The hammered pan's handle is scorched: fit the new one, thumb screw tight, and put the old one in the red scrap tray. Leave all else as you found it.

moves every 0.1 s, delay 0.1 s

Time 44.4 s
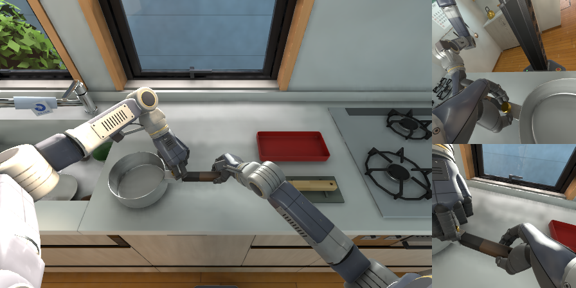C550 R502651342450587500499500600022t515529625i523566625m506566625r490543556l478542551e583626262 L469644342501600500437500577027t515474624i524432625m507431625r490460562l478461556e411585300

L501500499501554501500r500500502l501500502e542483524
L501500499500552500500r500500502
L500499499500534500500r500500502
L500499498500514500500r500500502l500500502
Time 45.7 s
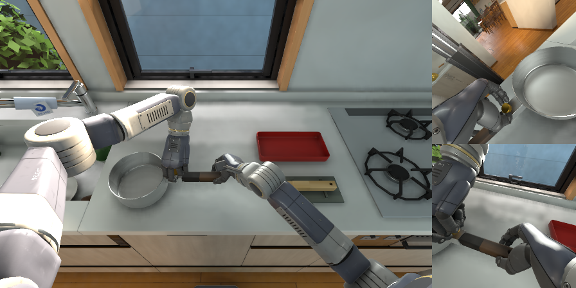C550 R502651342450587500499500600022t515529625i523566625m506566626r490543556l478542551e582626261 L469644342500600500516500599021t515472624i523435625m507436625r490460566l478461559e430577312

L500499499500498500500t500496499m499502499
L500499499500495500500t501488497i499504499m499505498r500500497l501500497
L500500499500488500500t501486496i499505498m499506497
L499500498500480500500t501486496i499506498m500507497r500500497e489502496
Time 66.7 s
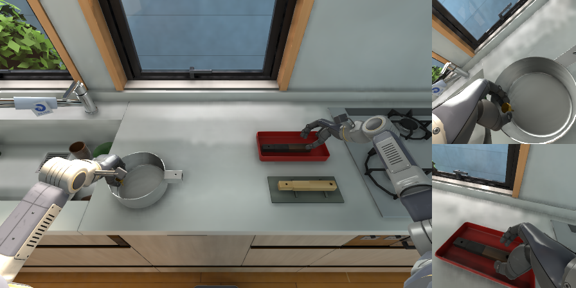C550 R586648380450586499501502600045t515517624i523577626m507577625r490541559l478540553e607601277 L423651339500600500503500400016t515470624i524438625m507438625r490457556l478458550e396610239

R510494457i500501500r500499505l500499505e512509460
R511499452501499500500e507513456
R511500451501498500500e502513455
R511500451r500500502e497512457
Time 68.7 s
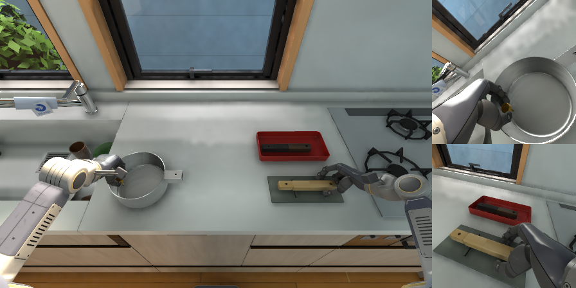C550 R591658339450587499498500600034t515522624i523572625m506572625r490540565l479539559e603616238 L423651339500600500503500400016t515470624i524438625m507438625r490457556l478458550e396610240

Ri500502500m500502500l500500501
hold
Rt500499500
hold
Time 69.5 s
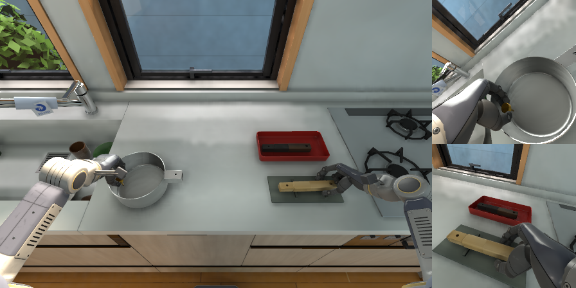C550 R591658339450587500498500600034t515522624i523572625m506571625r490540566l479539560e603616238 L423651339500600500503500400016t515470624i524438625m507438625r490457556l478458550e396610240

Rt500507500m500493500
Rt501505498i500500499m500499498r500500499l500500499
R499497499t502514495i499497498m500495497r500500497l501500497
R496485499t502522492i499493497m500492495
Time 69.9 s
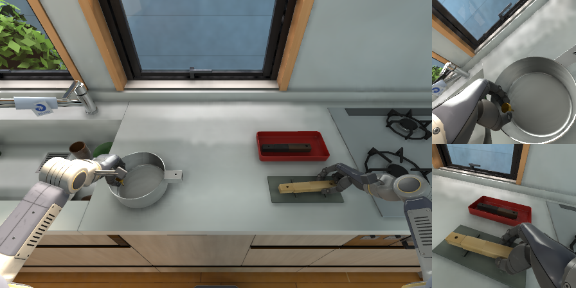C550 R591658339450587499498500600025t515527625i524566625m506567625r490540566l479539559e603616238 L423651339500600500503500400016t515470624i524438625m507438625r490457556l478458550e396610240

R490473500t502520493r500500497e509493498
R479476501t501521494i499489497m499489496r500500497l501500497
R467486501t501520494
R457494502500500501500r500500497
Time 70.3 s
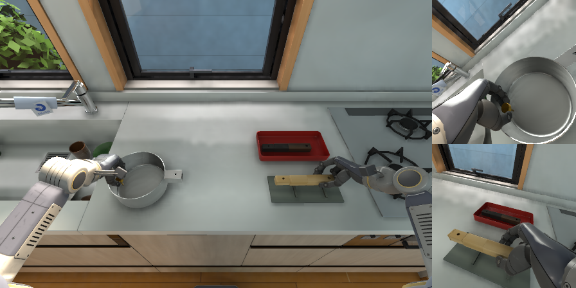C550 R582649340450587499498500600023t516529624i524566625m506566625r490540562l479539555e604615237 L422651339500600500503500400016t515470624i524438625m507438625r490457556l478458550e396610240

R450499503r500500497l500500498e489509504 L502500499
R448501503e488509505 L513500500
R448501503e486511507 L526499500
R449502503500501501500r500501498l500501498e485512510 L532499500500501500500
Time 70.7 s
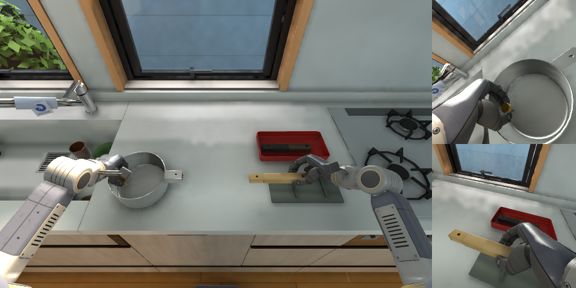C550 R560649341450586499499500600023t516528624i524566625m506566625r491540559l479539553e599619239 L429651339500600500503500400016t515470624i524438625m507438625r490457556l478458550e398612242

R449502502 L532499500
R449501502 L532500501
R448501503t500521493r499501498l500501499 L532500501e510507515
R448501503 L531499500e509505515
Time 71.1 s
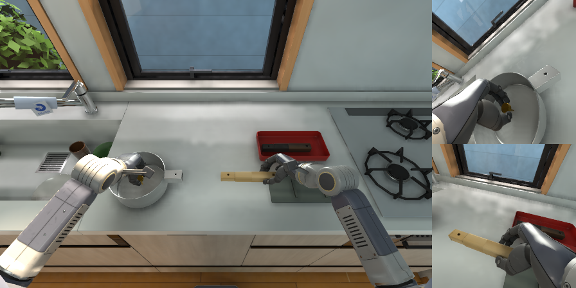C550 R539650342449586499499500600023t516528624i524566625m506566625r491541558l479540552e593623243 L441651340500600500502500400016t515470624i524438625m507438625r490457556l478458550e401615247

R451501502 L529499500501501500500e510506515
R460502500r500502499l500501500 L523500500e509506512
R470502499 L517500499e507504509
R480500499 L511499499
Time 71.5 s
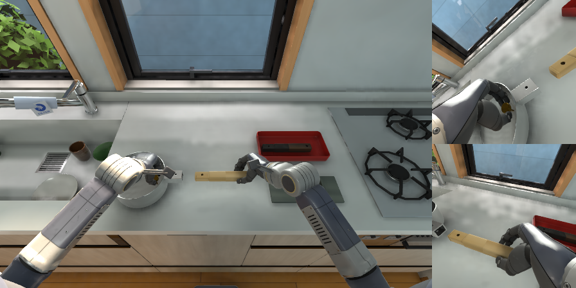C550 R518651343449586499499500600023t515528624i524566625m506566625r490543556l478541551e583628251 L453651340500600500501500400016t515470624i524438625m507438625r490457556l478458550e406617253

R486499499 L505499499
R492499499 Lt500486496i499505499m499507498
R496500499
L501499499
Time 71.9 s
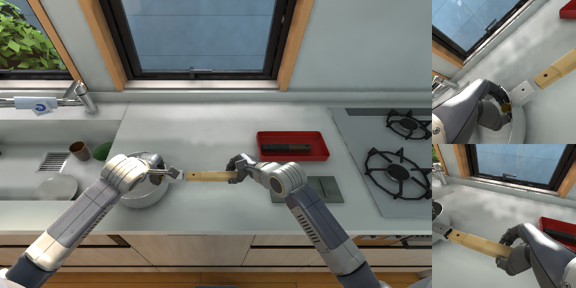C550 R514651343449586499499500600023t515528624i524566625m506566625r490543556l478542551e582628253 L454651341500600501501501400016t515469624i524438625m506437626r490457556l478458550e407618254

R500499499
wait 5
L499499499
hold
hold
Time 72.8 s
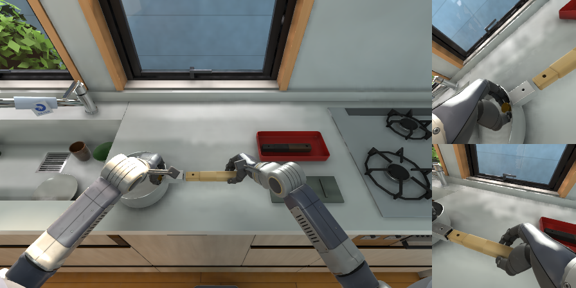C550 R513651343449586499499500600023t515528624i524566625m506566625r490543556l478542551e581628253 L454651341500600500501500400016t515469624i524438625m506437626r490457556l478458550e406618254

hold
R498499498501502498500
R495499497501503497500
R495499497
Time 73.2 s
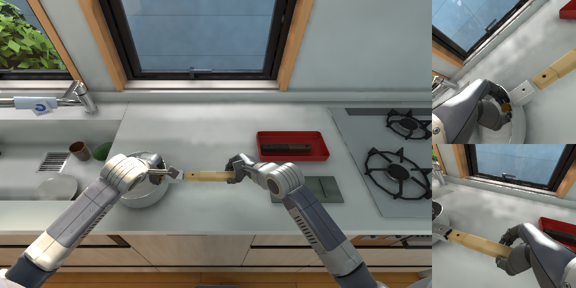C550 R513651343451587501501500600023t515528624i524566625m506566625r490543556l478542551e580628252 L454651341500600500501500400016t515469624i524438625m506437626r490457556l478458550e406618254

R498500498
R498500499
R496500499
R494499499
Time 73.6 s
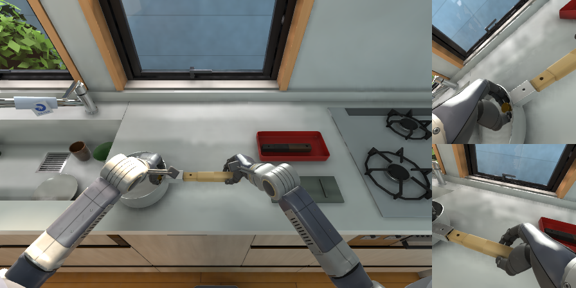C550 R511651343452587501502499600023t515528624i524566625m506566625r490543556l478542551e579629253 L454651341500600501501501400016t515469624i524438625m506437626r490457556l478458550e406618254

R494499499 Lt501488497i499506498m500508497
hold
hold
hold
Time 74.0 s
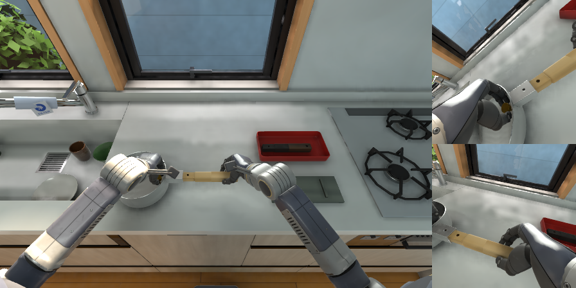C550 R509651342452588501502499600023t515528624i524566625m506566625r490543556l478542551e579629254 L454651341500600500501501400016t515469624i524438625m506437626r490457556l478458550e406618254

hold
hold
R492499498
R485499498
R483500499
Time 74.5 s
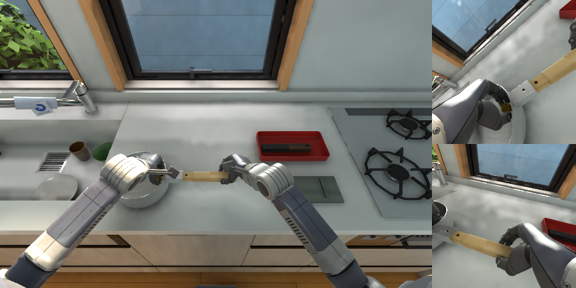C550 R507651342452587501502499600023t515529624i524566625m506566625r490543556l478542551e578629255 L454651341500600501501501400016t515469624i524438625m506437626r490457556l478458550e406618254

R484500499
R487499499
R491499499
R495499499
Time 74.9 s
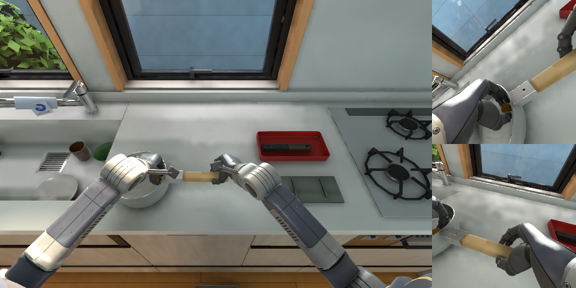C550 R500651342452588501502500600023t515529624i524566625m506566625r490543556l478542551e577629259 L454651341500600500501500400016t515469624i524438625m506437626r490457556l478458550e406618254

R498499499 Lt502487496i499505498
hold
hold
L499500499t501487496
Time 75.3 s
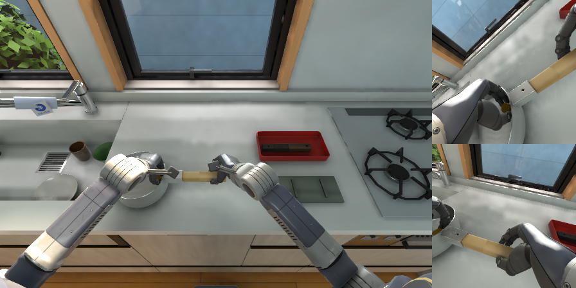C550 R499651342452588501502499600023t515529624i524566625m506566625r490543556l478542551e576629260 L454651341500600500501500400016t515469624i523438625m506437626r490457556l478458550e406618254

L498497499
L497485498
L496473498500502500500
L497469498500514500500
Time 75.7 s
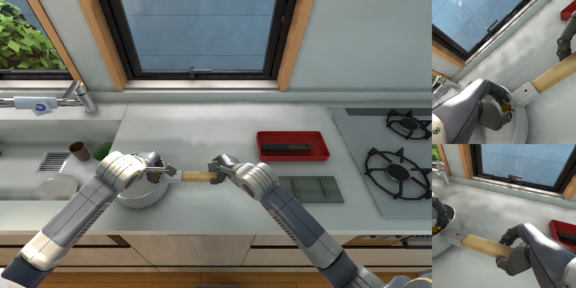C550 R499651342452587501502499600023t515529624i524566625m506566625r490543556l478542551e576629260 L453645340500600500500500400016t515469624i524438625m506437626r490457556l478458550e405616255

L499470499500527500500
R499499499 L507475501500533500500t500486496i499506498m500508496
L518482502500534500500t500484495i499507498m500509496e482472521
L523490503500534500500t501482494i499508497m500510495
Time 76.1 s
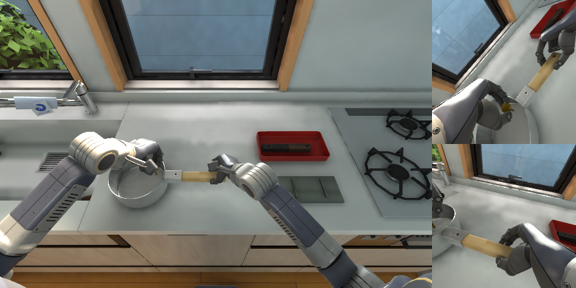C550 R499651342452588501502499600023t515529624i524566625m506566625r490543556l478542551e576629260 L455635341500600500461500408016t515469624i524438625m506438626r490457556l478458550e397608259

R501500499 L525496502500534499500t501481493i499509497m500511495
L525502500500534499500
L522505499500531500500i498508498
L515504499500519500500
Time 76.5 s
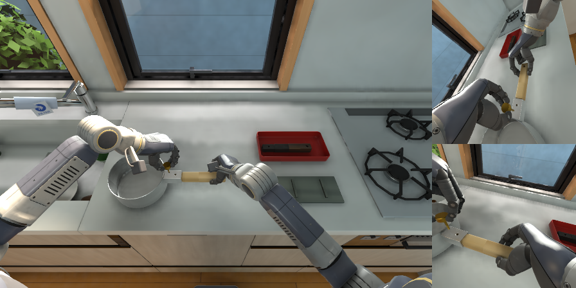C550 R499651342452588501502499600023t515529624i524566625m506566625r490543556l478542551e576629259 L465635342500600500420500440016t515469624i524439624m507438625r490457556l478458550e394600269

L508502498500507500500
Lt501485495i499507498m499509496
L501500498t500488496i499505498m499508497
hold
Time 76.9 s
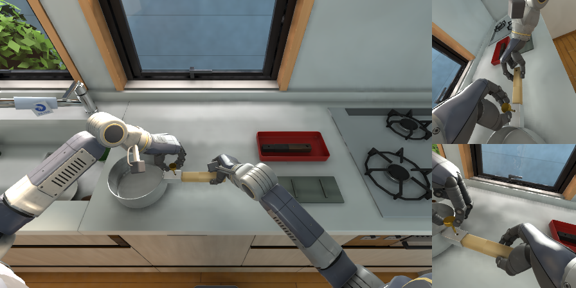C550 R499651342452588501502499600023t515529624i524566625m506566625r490543556l478542551e576629259 L468636342500600500414500449016t515469624i524439625m506438625r490457556l478458550e395599273

hold
L502501500
L502503500
L501505499
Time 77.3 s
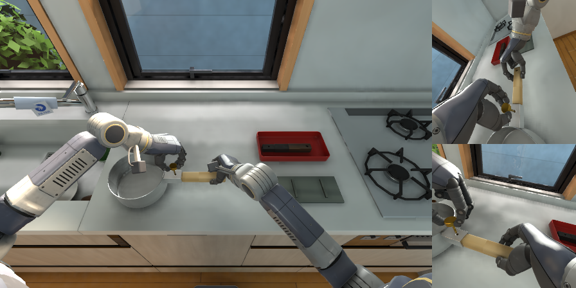C550 R499651342452588501502499600023t515529624i524566625m506566625r490543556l478542551e576629259 L469636342500600500414500449016t515469624i523438625m506438625r490457556l478458550e396599273

L501506499
L501507499
L501506499
L500503499
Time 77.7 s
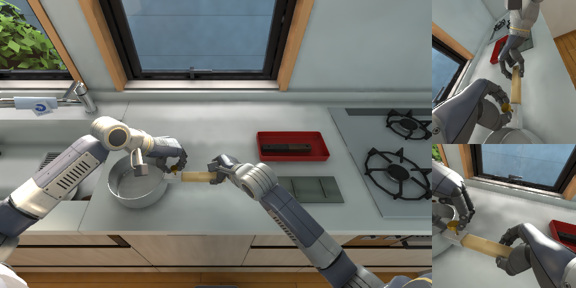C550 R499651342452588501502499600023t515529624i524566625m506566625r490543556l478542551e576629259 L469639342500600500414500449016t515469624i523438625m506438625r490457556l478458550e396601273

L500501498500501500500
hold
L501499499
hold
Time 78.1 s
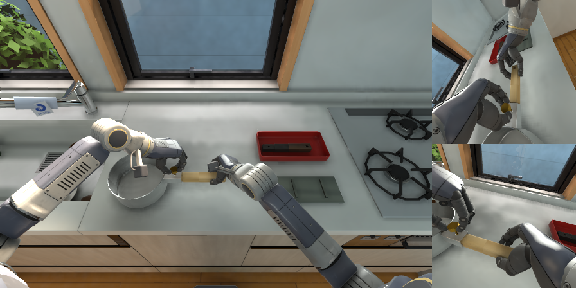C550 R499651342452588501502499600023t515529624i524566625m506566625r490543556l478542551e576629259 L469640342500600500414500450016t515469624i523438625m506438625r490457556l478458550e397601272

hold
hold
L500502498500479500500
L500504498500459500500
L502504499501453500500t501486496
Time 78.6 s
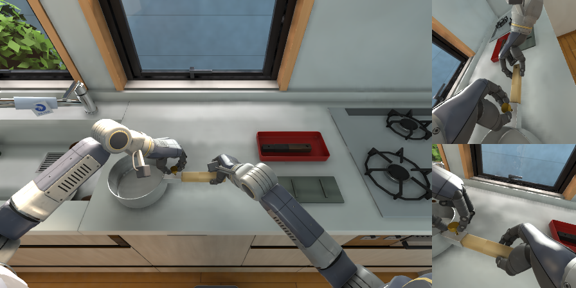C550 R499652342452588501502499600023t515529624i524566625m506566625r490543556l478542551e576629259 L469641342500600499421499439016t515469624i523438625m506438625r490457556l478458550e397602270

L502504499501452500500t501484495i499507498m500509496
L502504499500451500500t501482495i499508498m500510496e531527501
L501504500500455500500t501481494e532521509
L501503500501472501500
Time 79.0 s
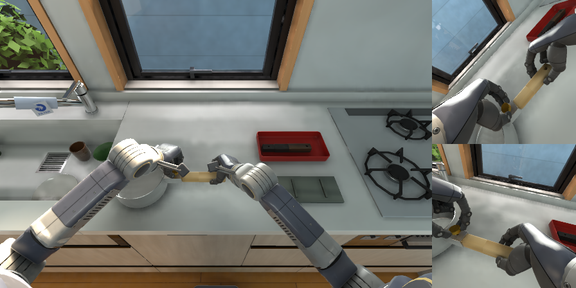C550 R499651342452588501502499600023t515529624i524566625m506566625r490543556l478542551e576629260 L469643342501600499482500402016t515469624i524439625m506438625r490457556l478458550e407614267

L500502499500489501500i498508497m500511495
Lt502484495i499506498m500510496
L500500498t502486496i499505498m500509496
Lt502487497i499504499m500508497
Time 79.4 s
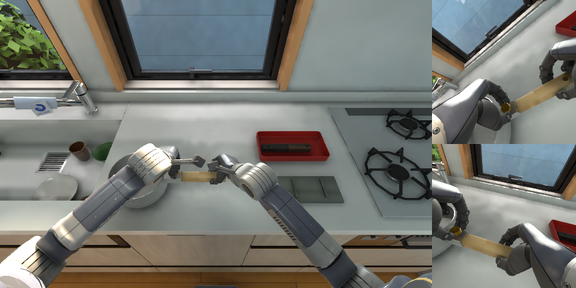C550 R499651342452587501502499600023t515529624i524566625m506566625r490543556l478542551e576629260 L469644342500600500508500400016t514469624i524439625m507438625r490457556l478458550e412617268

hold
Lt501487496
hold
L500501499500504500500t502488496m499507497
L500501499500523500500
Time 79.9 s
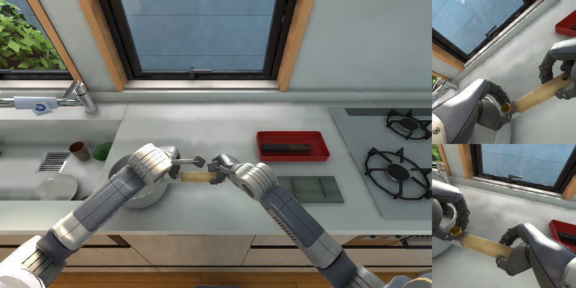C550 R499651342452587501502499600023t515529624i524566625m506566625r490543556l478542551e576629260 L469644342500600500507500400016t514469624i524439625m507437626r490457556l478458550e412617268

L500500498500544500500t502486496i499505498m499508497e467478492
L499500497500551500500t501484495i499506498m500509497
L499501497500550500500t501480493i499508497m500510495
L500501498500549500500
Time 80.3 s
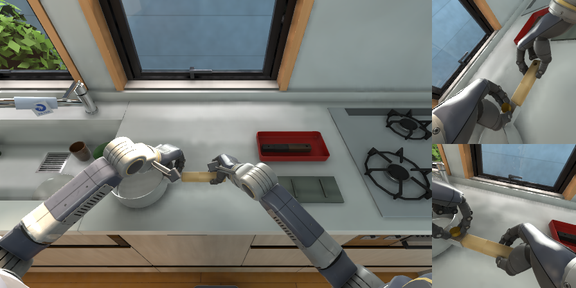C550 R499651342452588501502499600023t515528624i524566625m506566625r490543556l478542551e576629260 L469644342499600500447499415016t516469624i524438625m506438625r490457556l478458550e401609266

L499501498500548500500
L499501499499549500500t501482494m500511496
L500500499499551500500
Rt502521493i498489497m501490497 L500500498500552499500
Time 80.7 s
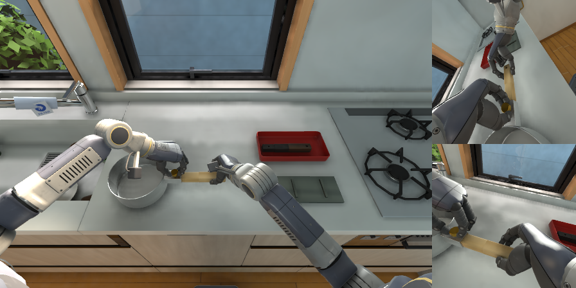C550 R499651342452587501502499600023t515528624i524566625m506566625r490543556l478542551e576629260 L468644342499600500403499474015t516468624i524439625m506437625r490457556l478458550e395597275

L499501498500554499500
L499500499500555500500e530480545
L500500499500555501500
L500500499500555501500e540478541
